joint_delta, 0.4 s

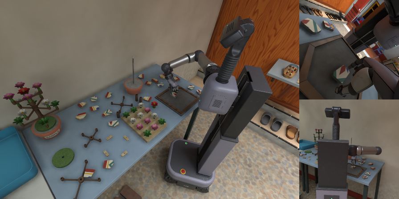R joints 79 75 89 119 -63 -92 -108, 307 -203 54, 2 0 -100, -87 49 -1, 39, tips 12 4 105, 12 75 105, 5 36 58, -9 35 50. Torso joints 724. Base. Camera 282 779 867, 15 -70 -69, -97 -26 5

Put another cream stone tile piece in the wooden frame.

R526516506344559578624501t500500500i500500500m500500504r500499505 B500500500
